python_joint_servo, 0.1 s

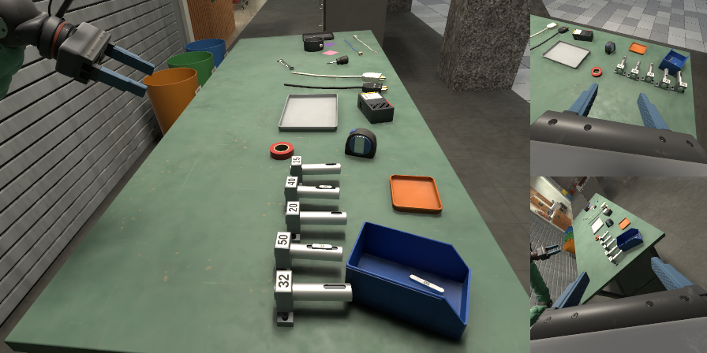R joints -10 48 47 144 -94 79 26, 492 -447 348, 75 45 -48, 26 -88 -40, 110. L joints 36 41 -20 122 -124 76 -2, 774 215 281, 65 -49 -58, -67 -72 -15, 70. Torso joints 660. Camera 512 -353 454, 56 60 -57, 68 -73 -9
right.servo_j([-0.182, 0.830, 0.819, 2.509, -1.643, 1.385, 0.454])
right.gripper.move(0.110)
left.servo_j([0.637, 0.713, -0.350, 2.137, -2.160, 1.329, -0.028])
left.gripper.move(0.070)
torso.move(0.660)

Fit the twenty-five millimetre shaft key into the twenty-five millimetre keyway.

right.servo_j([-0.182, 0.829, 0.817, 2.507, -1.644, 1.384, 0.452])
left.servo_j([0.699, 0.667, -0.436, 2.075, -2.176, 1.391, -0.024])
left.gripper.move(0.030)
